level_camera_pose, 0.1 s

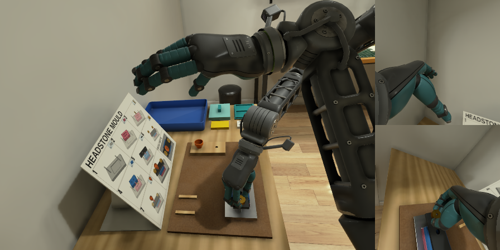R 82 535 436, 0 100 0, -75 0 -66, 20, tips 15 30 124, 24 64 125, 6 65 125, -10 43 56. L -45 139 350, -78 57 26, 61 57 56, 96, tips 15 12 123, 21 -106 124, 4 -106 125, -13 -107 122. Camera 1435, -7 53 84, 99 13 0
R521634359500600500425500434020t500500500i500500500m500500500r500500500 L489535338422557526561557556096t500500500i500500500m500500500r500500500

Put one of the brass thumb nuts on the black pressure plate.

R520634359500600500404500471005t502511497i499494498m500493498
